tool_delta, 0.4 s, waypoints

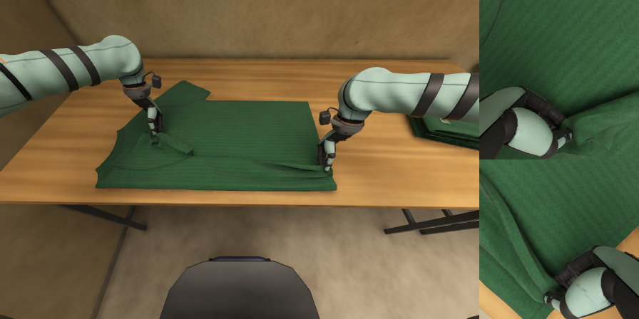R 240 389 213, 0 63 -78, 1 78 63, 1, tips 15 35 103, 18 48 105, 5 48 105. L -266 383 332, 0 62 -78, 0 -78 -62, 0, tips 16 -39 101, 18 -50 105, 3 -46 103. Base. Head 0 42. Camera 426, 0 85 53, 100 0 0

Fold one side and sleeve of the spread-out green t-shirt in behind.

R500500499496500500519t497488502i499506501m498505501 L500500499504500500520t496517503i500498500m500492502 B500500500 E500500
